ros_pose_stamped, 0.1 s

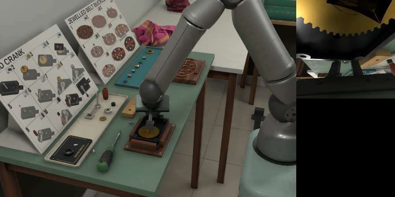R 473 -47 22, 20 -61 -77, 95 31 0, 24. Camera 129 976 729, 28 -81 -52, -95 -32 -1
pose: {position: {x: 0.4726, y: -0.0466, z: 0.0215}, orientation: {x: 0.553, y: 0.760, z: -0.201, w: 0.277}}
gripper: {position: 0.0244}

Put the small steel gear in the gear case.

pose: {position: {x: 0.4726, y: -0.0466, z: 0.0219}, orientation: {x: 0.553, y: 0.760, z: -0.201, w: 0.277}}
gripper: {position: 0.0004}
